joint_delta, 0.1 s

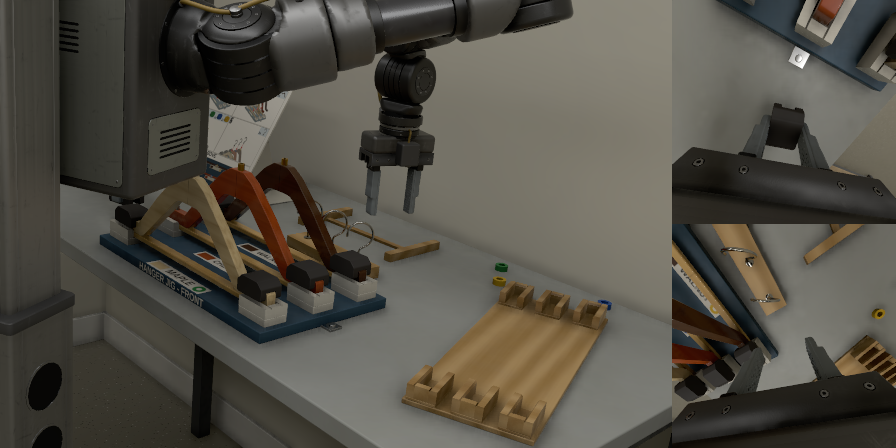R joints 120 54 -126 130 -71 6 -66, 401 -360 963, 0 0 -100, 74 -67 0, 58. L joints 101 22 -121 121 -62 -5 -96, 425 172 874, 0 0 -100, -98 20 0, 37. Torso joints 734. Base. Camera -892 -789 1359, 88 36 -30, 40 -91 9

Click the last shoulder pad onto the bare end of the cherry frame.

R499501500499500499498500 L550456537530486552543463
